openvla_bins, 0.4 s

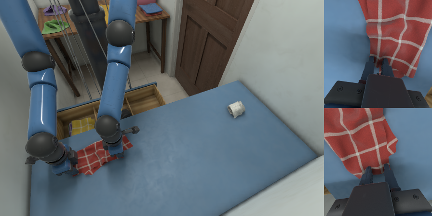R -365 246 657, -2 61 80, 37 74 -56, 31. L -185 194 702, -2 61 80, -27 -77 58, 22. Base. Camera 1444, 2 -61 -79

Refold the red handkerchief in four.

128 128 128 128 128 128 84 129 128 128 129 128 128 78 128 128 128
